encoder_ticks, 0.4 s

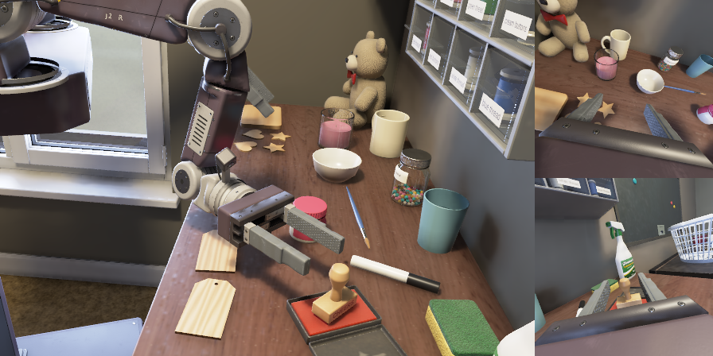R joints 9 88 106 -125 98 12, 434 -459 90, 45 -89 0, -89 -45 0, 60. L joints -18 43 128 -1 -35 1, 516 38 127, 67 -23 -71, -31 -95 1, 88. Torso joints 722. Camera 195 -921 461, 29 84 -46, 95 -30 6
2145,3051,3256,629,3164,2183,60,1848,2535,3500,2032,1645,2062,88,722

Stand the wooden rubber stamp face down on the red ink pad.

2066,2989,3387,716,3179,2255,60,1848,2536,3499,2032,1646,2062,88,722
